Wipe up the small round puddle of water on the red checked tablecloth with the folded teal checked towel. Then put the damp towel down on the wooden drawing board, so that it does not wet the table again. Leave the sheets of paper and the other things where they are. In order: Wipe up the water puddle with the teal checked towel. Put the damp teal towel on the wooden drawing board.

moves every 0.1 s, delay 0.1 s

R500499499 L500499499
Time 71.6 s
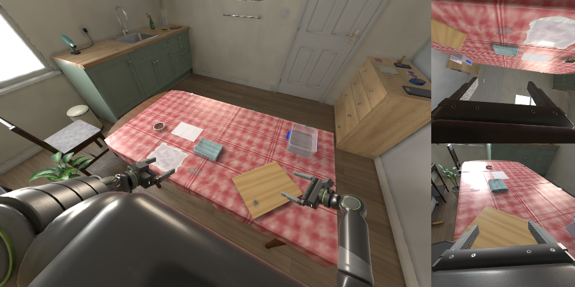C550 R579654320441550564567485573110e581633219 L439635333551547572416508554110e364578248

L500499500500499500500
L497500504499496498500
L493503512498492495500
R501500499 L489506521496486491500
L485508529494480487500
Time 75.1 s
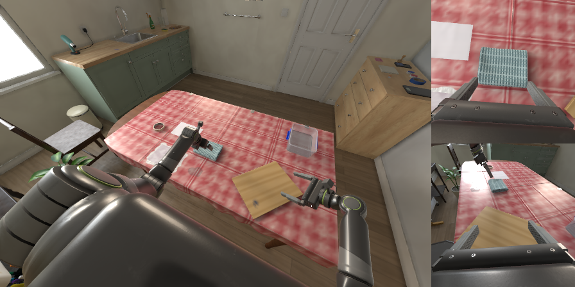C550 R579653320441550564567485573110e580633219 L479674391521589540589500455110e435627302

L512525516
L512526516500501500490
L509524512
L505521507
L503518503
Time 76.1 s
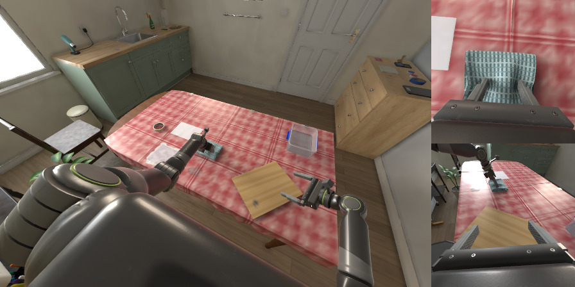C550 R579654320441550564567485573110e580633218 L484692399522589540588500453075e447622311

L499501498500500500490
L499501498500500500490
L499501498500500501490
L499501498499500501490
L499501498499500500490
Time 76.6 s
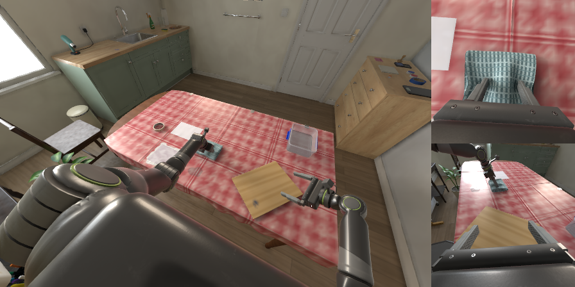C550 R579654320441550564567485573110e580633218 L484692399521589540588500453065e447622311

L499501498500499500490
L499501498500499500490
L499501498500500500490
L499501498500500500490
L499501498499500500490
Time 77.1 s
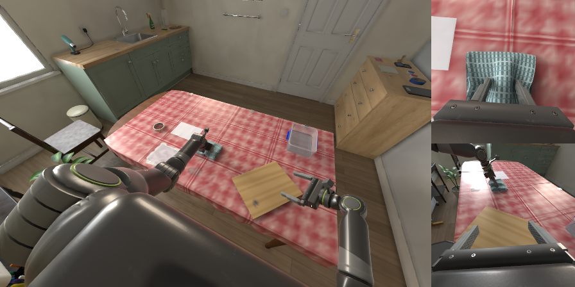C550 R579653320441550564567485573110e580633218 L484692399521589541589500454046e447622311

L499501498499500500490
L498501499500500500490
L499501498500500500490
hold
hold
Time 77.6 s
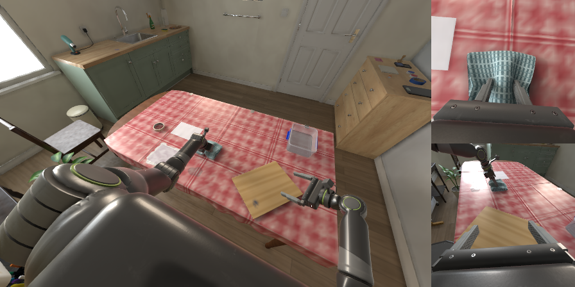C550 R579653320441550564567485573110e580633218 L484692399521589540588500453036e447622311

L498501499500500500490
L498501499500500500490
L499501498499500500490
L499501498499500501490
L499501498500500501490
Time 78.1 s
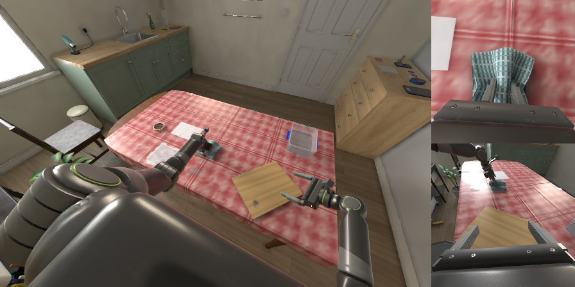C550 R579653320441550564567485573110e580633218 L484692399521589540588500453024e447622311

L499501498
L498501498500499500490
L498501498499499500490
L499501498499500500490
L499501498500500500490
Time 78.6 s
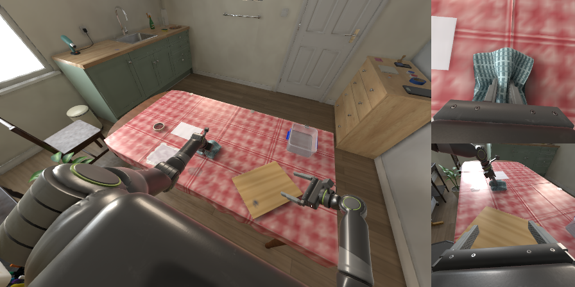C550 R579653320441550564567485573110e580633218 L484691399521589540589500453021e447622311

L499501498500500500490
L499497498
L499482498
L498468496
L495460491
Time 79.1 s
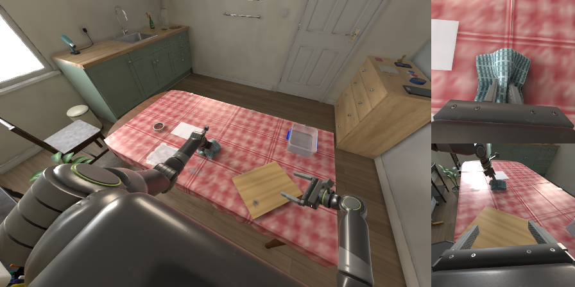C550 R579654319441550564567485573110e580633218 L484684398521589540589500454021e444623309

L491463480499499501500
L485476467498497501500
L480490457498496501500
L478499452498496501500
L479503452497496501500
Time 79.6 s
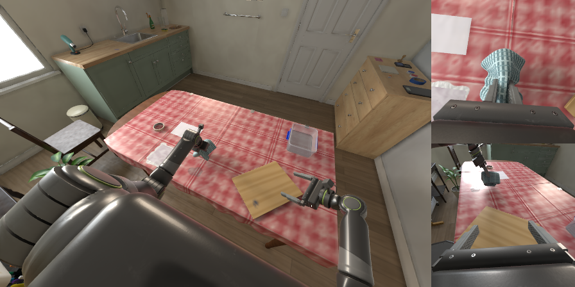C550 R579653319441550564567485573110e580633218 L475673380518590539591500458021e432630294

L482505459497497501500
L487504470498498501500
L493502484
L498500495500499500500
hold
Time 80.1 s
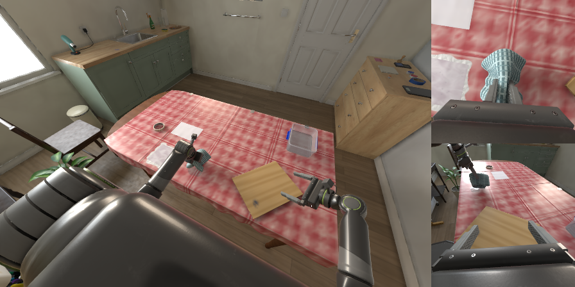C550 R579654320441550564567485573110e580633219 L469675367516592537592500461021e426632283

hold
L500514499
L499529498
L499534498
L496531498
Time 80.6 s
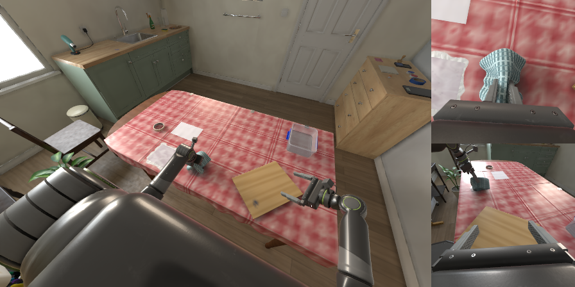C550 R579653320441550564567485573110e580633219 L469685367516592537592500461021e428633281

L486521497
L476510493
L475505483
L479503474
L489502469
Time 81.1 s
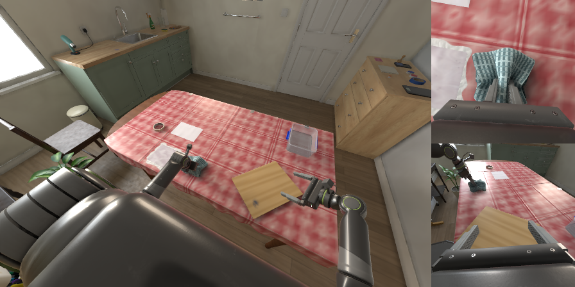C550 R579654320441550564567485573110e580633219 L459691360516591538592500461020e421633274

L501502469
L515501477
L525501488
L528501503
L525501517
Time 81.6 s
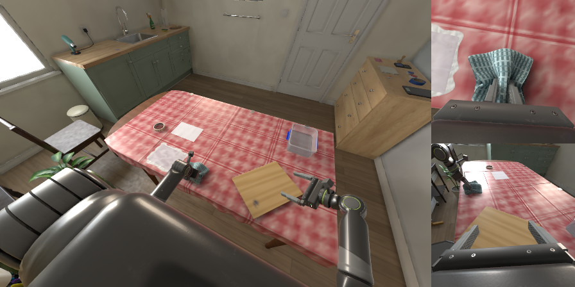C550 R579653320441550564567485573110e580633219 L468691354515592537592501462020e428636268

L516500526
L505500530
L491500526
L478500518
L472501502
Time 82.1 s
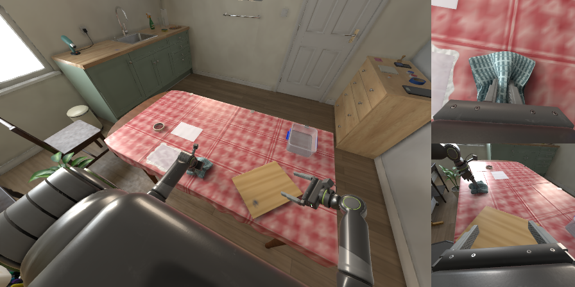C550 R579654320441550564567485573110e580633219 L466691366516592537592499461020e427634280

L472501487
L479501476
R500499498 L488501470
L499501470
L507501474
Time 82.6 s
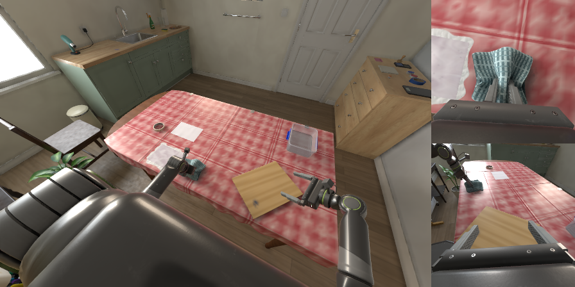C550 R579653320441550564566485573110e581633219 L460691355516591538592500461020e420634269

R500500500 L507501483
hold
hold
L500500498
L501498498
